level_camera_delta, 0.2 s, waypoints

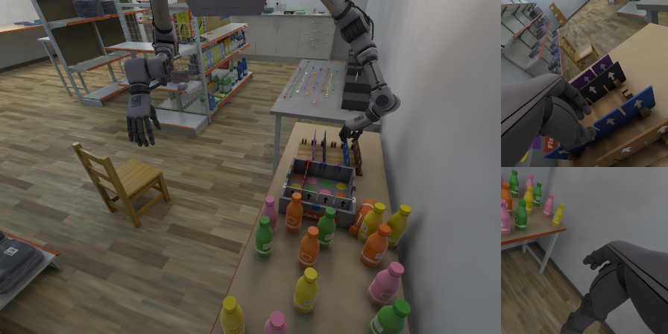R -352 430 740, 11 99 -4, 5 -5 -100, 96, tips 15 -12 123, 26 105 124, 5 106 125, -16 106 122, -40 102 103. L 445 603 951, -1 100 -1, 97 0 -24, 20, tips 15 -29 124, 22 -64 125, 5 -64 125, -11 -40 66, -27 -37 59. Base. Camera 1496, -1 62 78, 100 2 0

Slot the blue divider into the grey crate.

R500500500 L500500500500500500500t500500500i500500500m500500500r500500500l500500500 B500500500
